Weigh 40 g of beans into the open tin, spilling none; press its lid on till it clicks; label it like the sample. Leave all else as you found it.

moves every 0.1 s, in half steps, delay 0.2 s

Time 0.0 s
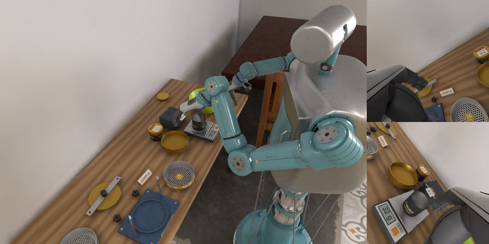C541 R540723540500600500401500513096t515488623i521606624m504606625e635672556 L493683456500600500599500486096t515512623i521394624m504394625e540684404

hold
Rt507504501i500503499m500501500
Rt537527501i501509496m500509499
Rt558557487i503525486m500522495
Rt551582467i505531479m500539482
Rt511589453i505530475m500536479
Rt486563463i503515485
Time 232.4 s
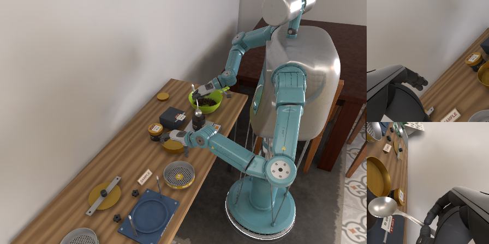C541 R500724555443576530424464446000t518536606i519553608m507545565e572673619 L475711448475595516580530448096t515512623i521394624m504394625e564676384

R504498507498506499500
R508496515493516498500
R518492533487530497500
R529488551483544496500
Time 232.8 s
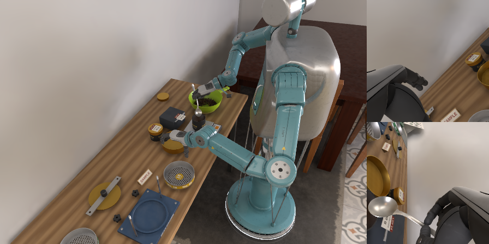C541 R500723557445578531421464451000t518536606i519553608m507545565e573674619 L475711449475595516580530448096t515512623i521394624m504394625e564676384

R537490567480552495500e528504514
R542496580478556495500e533500519
R548500587476556495500e543498523
R551504591476556494500e545492526
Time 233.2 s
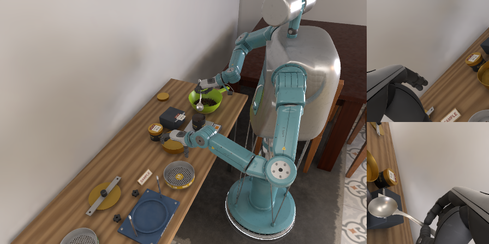C541 R509722570460584536408462488000t518536606i519553608m507545565e579675622 L475711448475595516580530448096t515512623i521394624m504394625e564676384

R549508593478556493500
R549514593478558493500
R549518591476558494500
R548520589476556494500
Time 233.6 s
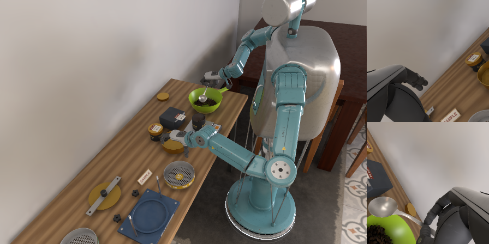C541 R519723587476591534410466528000t518536606i519553608m507545565e587673626 L475711449475595516580530448096t515512623i521394624m504394625e564676384

R542522580478554493500e531476519
R535524570480552495500
R524520550485542496500
R516516531489528497500
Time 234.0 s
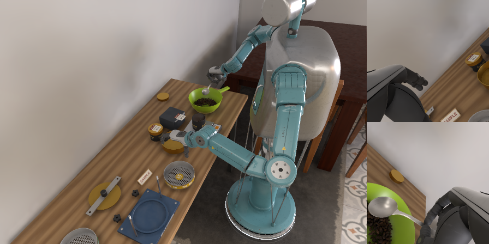C541 R531729607494597522432480571000t518536606i519553608m507545565e598668632 L475711449475595516580530448096t515512623i521394624m504394625e564676384

R508508515495514497500
hold
R500500500500500500500
hold
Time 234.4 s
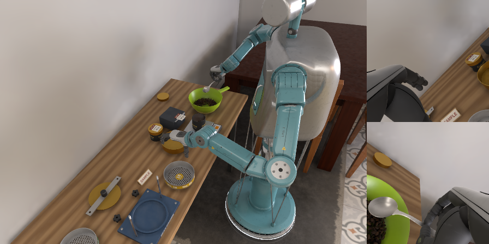C541 R533731611499599517442485580000t518536606i519553608m507545565e599667632 L475711449475595516580530448096t515512623i521394624m504394625e564676384

R500500500502500500500
R496510499512498483500
R489524497523498459500
R481542490530498445500
R478556487533496443500
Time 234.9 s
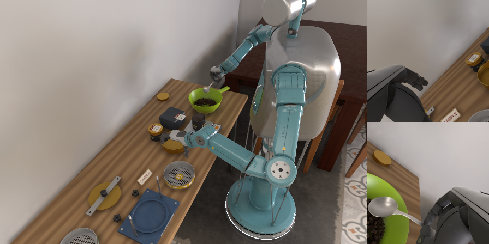C541 R533732611503598520441485579000t518536606i519553608m507545565e597669631 L476711449475595516580530448096t515512623i521394624m504394625e564676384

R485556487526496461500e431538443
R492550492512498483500
R492542494
R492536492
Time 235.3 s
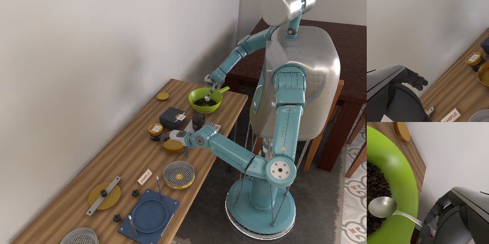C541 R530743609538583541435493576000t518536606i519553608m507545565e578680618 L475711448475595516580530448096t515512623i521394624m504394625e564677384

R482524486499500502500
R474516477495500505500
R469510473494500508500
R471506474494500510500
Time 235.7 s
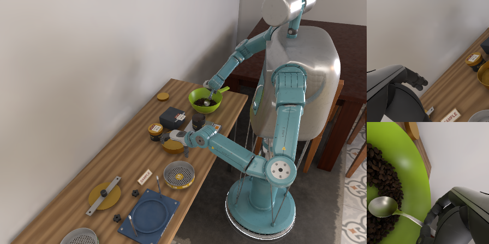C541 R527750607538583541435493576000t518536606i519553608m507545565e575683613 L475711449475595516580530448096t515512623i521394624m504394625e564676384

R477506481489500515500
R485510489482500521500
R495514497476500527500
R505516503473500531500
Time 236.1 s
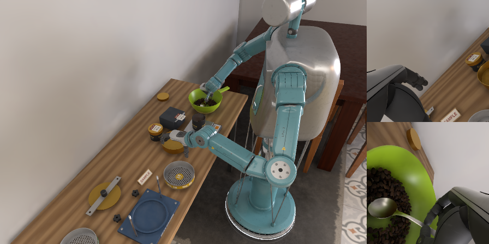C541 R521752602530589535436492576000t518536607i519553608m507545565e575685612 L475711448475595516580530448096t515512623i521394624m504394625e564676384

R508510506475500531500e546486538
R508500506477500526500
R505492505481500523500
R505486505481500523500
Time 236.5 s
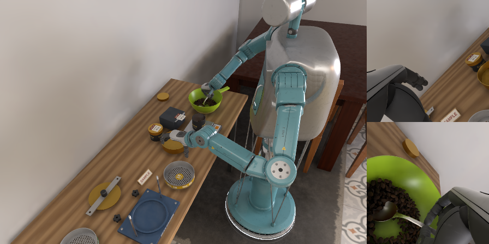C541 R521755602510598518437492578000t518535607i519553608m507545565e585682620 L475711449475595516580530448096t515512623i521394624m504394625e564676384

R508480508479500526500
R511474510477500526500
R513468513477500526500
R520464516479500526500
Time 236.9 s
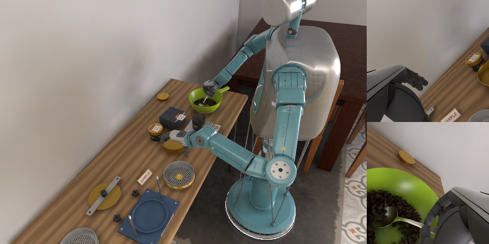C541 R522752602494600505439492579000t518535607i519553608m507545565e592679624 L475711448475595516580530448096t515512623i521394624m504394625e564676384

R523464519479500526500
R526466521479500524500
R523474519484500518500
R518482514489500513500
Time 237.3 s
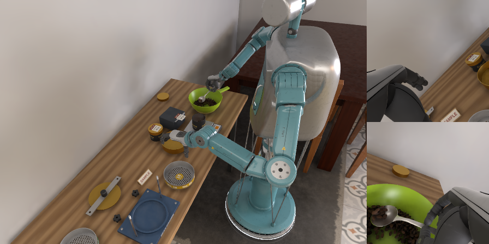C541 R526743606473596488440493580000t518535607i519553608m507545565e608667633 L475711449475595516580530448096t515512623i521394624m504394625e564676384

R508490508494500508500
R503496503
hold
hold
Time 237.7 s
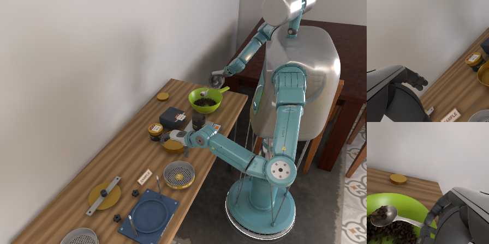C541 R529740608465592481441494580000t518535607i519553608m507545565e612663635 L475711448475595516580530448096t515512623i521394624m504394625e564676384

hold
hold
hold
hold
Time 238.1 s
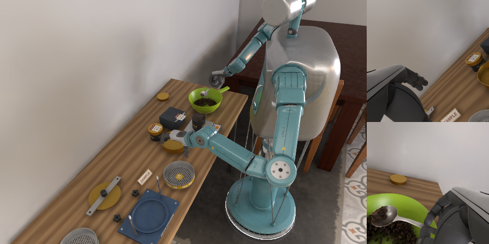C541 R529740608465592481441494580000t518535607i519553608m507545565e612663635 L475711449475595516580530448096t515512623i521394624m504394625e564676384

hold
hold
hold
R497502505502494493500
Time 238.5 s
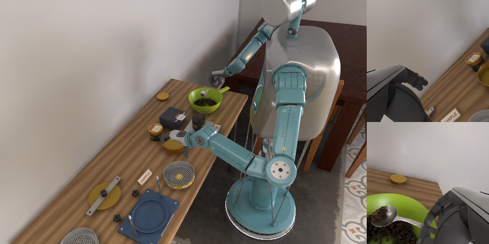C541 R529740608465592481441494580000t518535607i519553608m507545565e612663635 L475711449475595516580530448096t515512623i521394624m504394625e564676384

R494502508507488486500
R490504511511480477500
R484508512515472470500
R481514513521470468500t500504497
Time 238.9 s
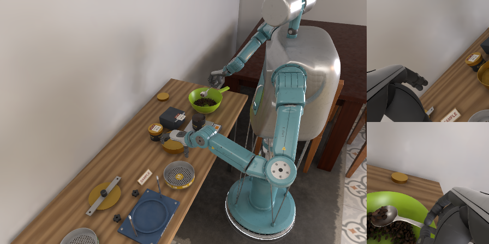C541 R528740609473595483436496576000t518535607i519553608m507545565e610662635 L475711449475595516580530448096t515512623i521394624m504394625e564676384

R482518509524472470500
R484520504523476474500
R487522499520482481500
R493528496516492488500e468520487
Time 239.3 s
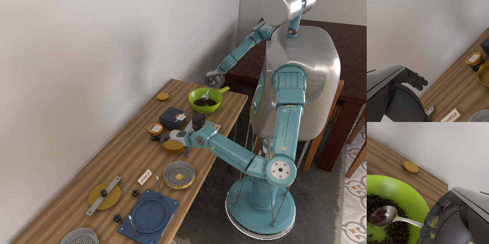C541 R525744612498600494421502561000t518535607i519553608m507545565e602665633 L475711449475595516580530448096t515512623i521394624m504394625e564676384

R497532495511498493500
R497532495507500496500
R499532496505500497500
R500526498504500499500
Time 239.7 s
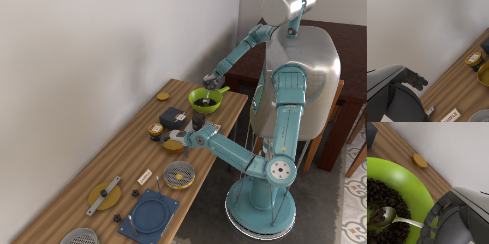C541 R524750611507600504418503557000t518535606i519553608m507545565e597669631 L475711449475595516580530448096t515512623i521394624m504394625e564676384

R500518498504500499500
R500508498509500496500
R499502496515500492500
R497500497520500489500
